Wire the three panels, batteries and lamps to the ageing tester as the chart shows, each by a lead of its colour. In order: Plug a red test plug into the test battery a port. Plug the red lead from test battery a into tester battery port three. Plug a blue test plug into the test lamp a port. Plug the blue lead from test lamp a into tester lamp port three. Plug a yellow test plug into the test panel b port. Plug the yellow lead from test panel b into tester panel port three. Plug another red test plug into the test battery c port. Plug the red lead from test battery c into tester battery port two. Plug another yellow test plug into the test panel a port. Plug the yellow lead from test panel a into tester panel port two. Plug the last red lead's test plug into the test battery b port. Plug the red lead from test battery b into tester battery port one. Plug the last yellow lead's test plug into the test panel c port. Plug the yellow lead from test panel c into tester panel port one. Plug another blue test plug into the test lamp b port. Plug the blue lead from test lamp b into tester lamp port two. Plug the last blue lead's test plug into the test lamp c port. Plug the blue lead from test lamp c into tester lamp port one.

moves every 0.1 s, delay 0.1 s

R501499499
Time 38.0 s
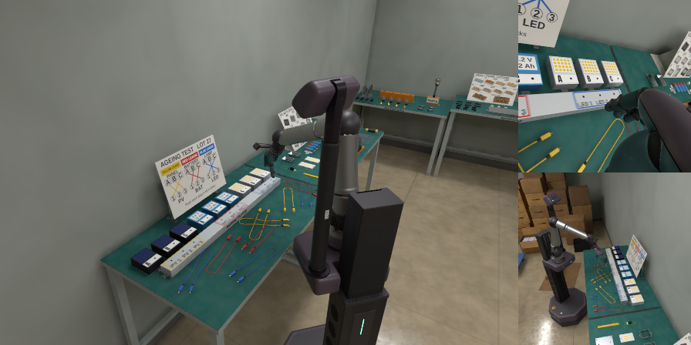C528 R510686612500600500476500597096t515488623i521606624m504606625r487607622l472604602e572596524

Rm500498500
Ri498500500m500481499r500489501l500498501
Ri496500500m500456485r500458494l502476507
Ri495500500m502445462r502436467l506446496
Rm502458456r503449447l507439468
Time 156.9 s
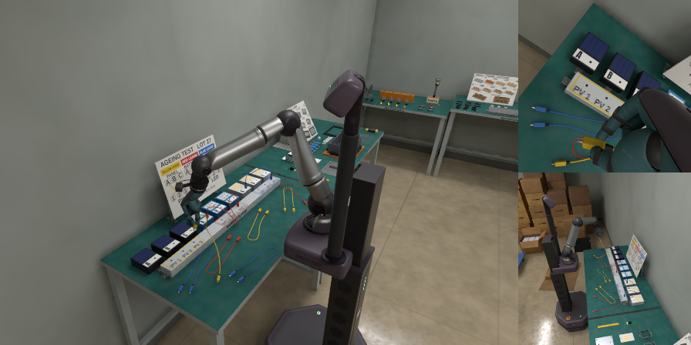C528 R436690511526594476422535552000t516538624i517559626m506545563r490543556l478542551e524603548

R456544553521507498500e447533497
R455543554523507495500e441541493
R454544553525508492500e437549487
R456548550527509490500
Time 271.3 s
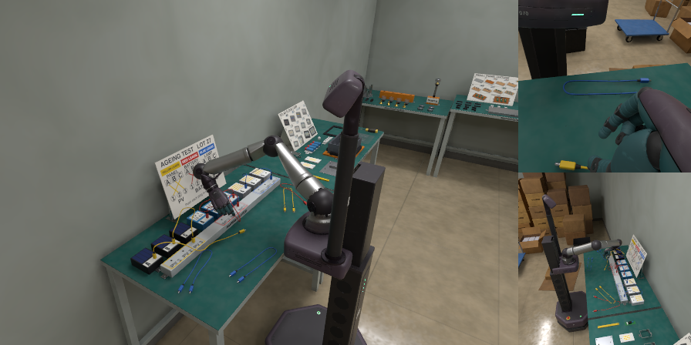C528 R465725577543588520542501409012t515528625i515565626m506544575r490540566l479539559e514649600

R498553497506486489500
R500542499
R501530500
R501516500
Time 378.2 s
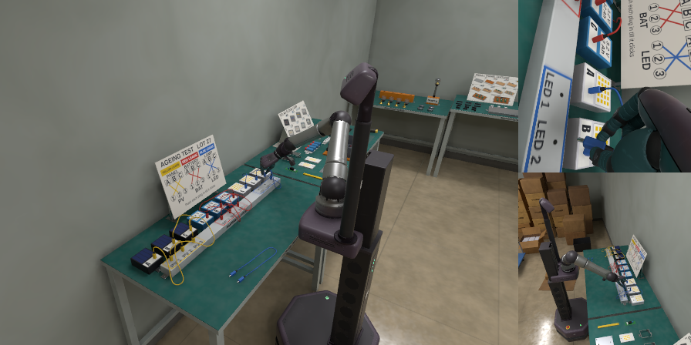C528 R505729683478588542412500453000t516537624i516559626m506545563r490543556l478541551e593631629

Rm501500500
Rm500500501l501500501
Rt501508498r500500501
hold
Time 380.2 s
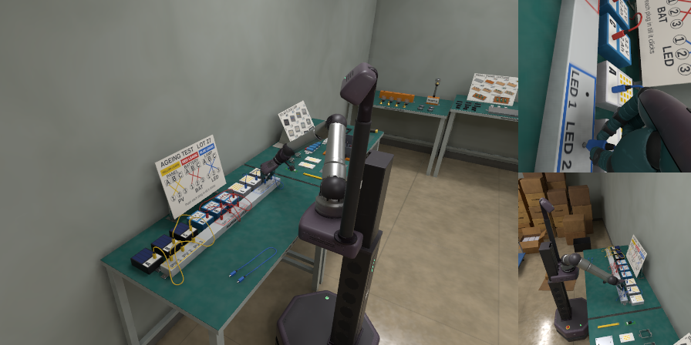C528 R507739681483592535412502453000t516537624i516559626m506545564r490543557l478541552e589635633

Ri502491497m500500501l501500500
Ri501492498r500500501l501500501
hold
Rt501510497i502488496
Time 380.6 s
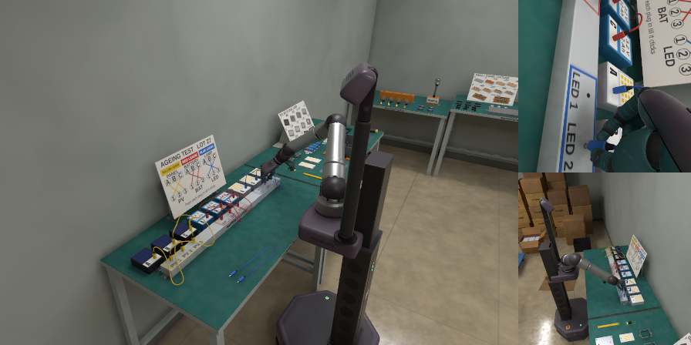C528 R507739681483593534412502453000t515537624i516559626m506545564r490543557l478541552e589635633

R500501499t502515495i503484494
Ri503483494m500500499r500500499
Rt502517494i503482493l500500499
R500501500t502520493i503479492
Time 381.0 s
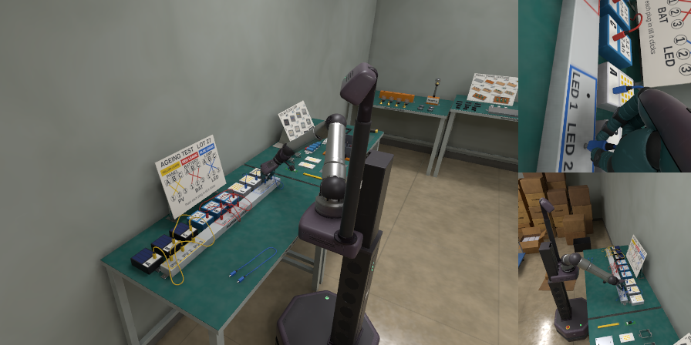C528 R507739681483592534412502453000t515537624i516559626m506545564r490543557l478541552e589635633

R501503500t503523491i504476490m500500499
R501505500t503525489i505474488
R502508500t504529487i506470486
R502509501t505531485i507468483
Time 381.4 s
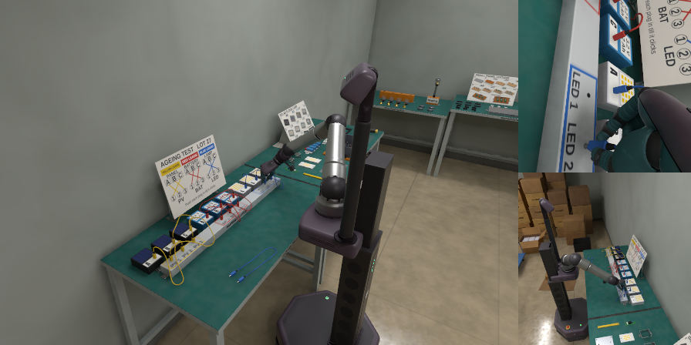C528 R507739681483592534412502453000t514538624i516558626m507545563r490543556l478541551e589635633

R503510501t505531485
R503511501
R503511501
hold
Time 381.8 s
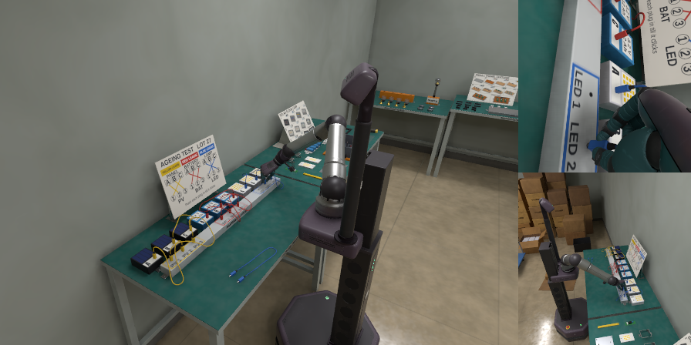C528 R507740681483592534412501453000t514538624i516558626m507545563r490543556l478541551e589636634

R502507502
hold
hold
R501502500
R499498499
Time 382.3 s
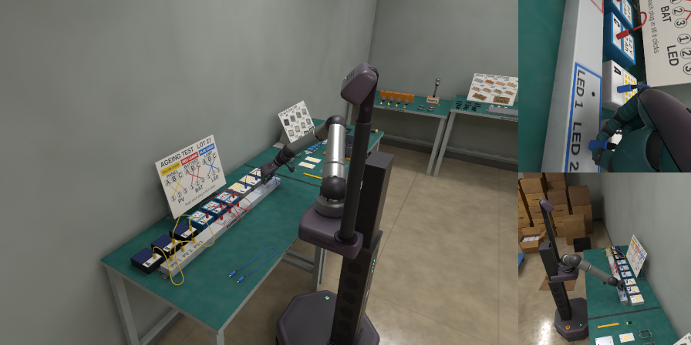C528 R507741681483592534412501453000t514538624i516558626m507545563r490543556l478541551e589637634

R499496499
Ri506468484
Rt503522490i504477489m500500502r500500502l500499501
R500498499t501504498i501494497m500500504r500497504l501499503
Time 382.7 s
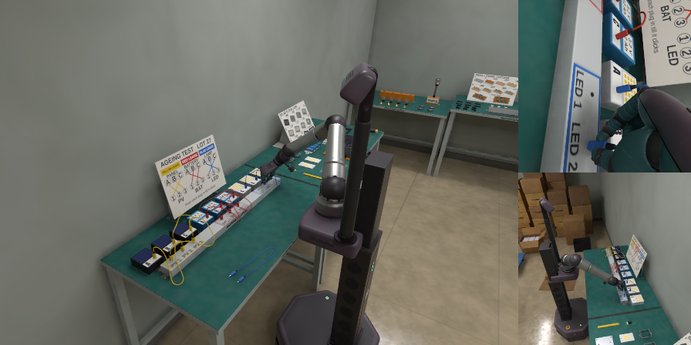C528 R507741681483593534412502453000t514538624i516558626m507545563r490543556l478541551e589636634

Rt500492500i498506499m500497508r500498508l501498507
Rt500490501i497508500m500499509r500498508
Rt500490500i498508500m500498505r500500507
R501499497t500495500i499504500m500500503l500500502
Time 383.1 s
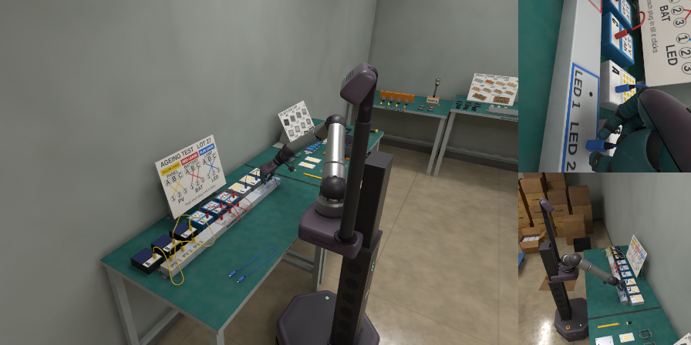C528 R507740681483592534412502453008t515530624i515564625m507543572r490540564l479539558e589636634

R502497494t500499500m499501503r500500504l500500502
R504493490i500499500
R507485484m499502503
R509476480m500501500
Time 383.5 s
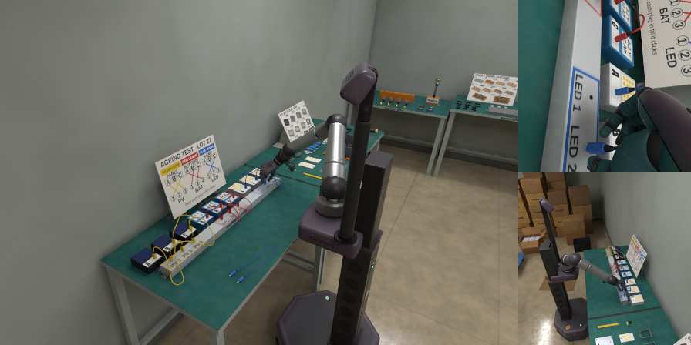C528 R507739680484593534412502453013t515527624i515567625m506543575r490540568l478539560e589635633

R509463480r500500499e504468474
R507453483m500500499r500500498
R500451485498502500500
R492457484496505501500r500500498
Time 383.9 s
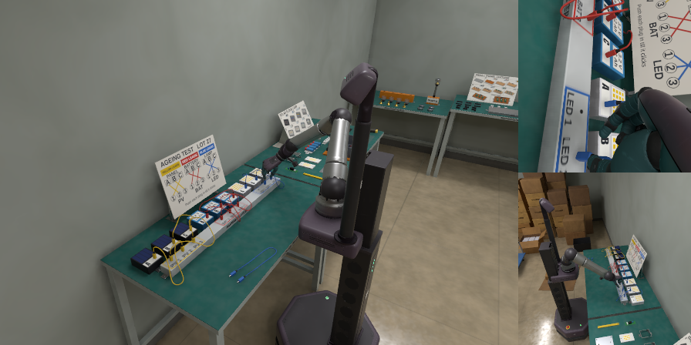C528 R510727674484592535412502453012t515528625i515566625m506544574r490540567l478539560e592626625

R480471476492509502500
R469484466490512503500
R460493455488514504500
R455497446486515504500
